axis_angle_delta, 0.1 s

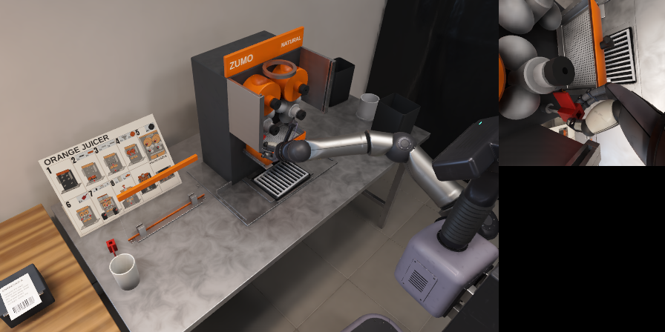R 676 143 979, 88 48 -6, 20 -46 -86, 21, tips 13 21 104, 20 55 105, 5 55 105, -9 36 47. Base. Camera -126 694 1775, 62 -40 -68, -54 -84 0

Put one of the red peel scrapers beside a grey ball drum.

position: 0.8 0.1 0.0; rotation: -0.51 0.44 0.74 0.5; gripper: 0.6; thumb: 0.2 2.0 -0.6; index: -0.2 -1.2 -0.4; middle: 0.0 -1.0 -0.3; ring: 0.0 0.0 0.0
base: 0.0 0.0 0.0
